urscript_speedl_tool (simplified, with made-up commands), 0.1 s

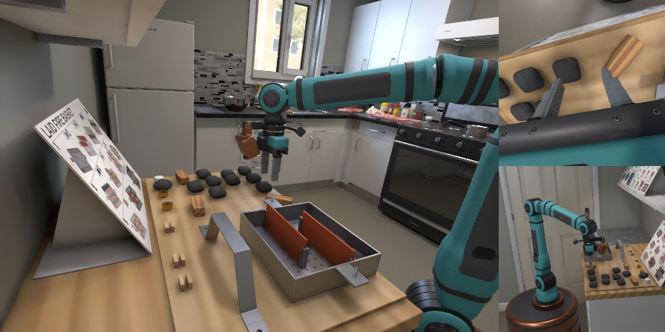R 82 274 753, 1 100 -2, 39 -2 -92, 57. Camera 355, 2 32 95, 100 -7 0

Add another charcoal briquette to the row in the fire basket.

speedl(in_tool([0.003, -0.009, 0.009, 0.00, 0.00, 0.00]), a=5)
rq_move(122)
